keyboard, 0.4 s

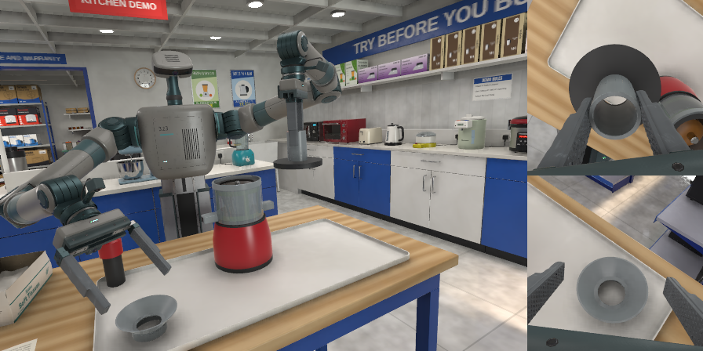R -263 293 520, 67 64 -37, -48 0 -88, 128. L 91 69 868, 0 100 0, -35 0 -94, 55. Camera 390, -1 19 98, 100 7 0

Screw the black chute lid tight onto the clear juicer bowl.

L> a83 r23 s27 q12 x10
